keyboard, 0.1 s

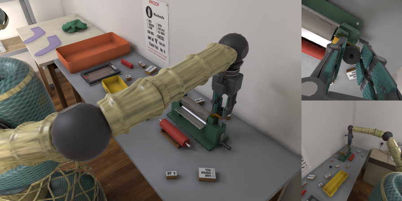R 217 543 634, -1 100 1, 72 1 -70, 28. Camera 722, -4 61 79, 100 6 0

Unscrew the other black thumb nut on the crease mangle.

> q11 x8
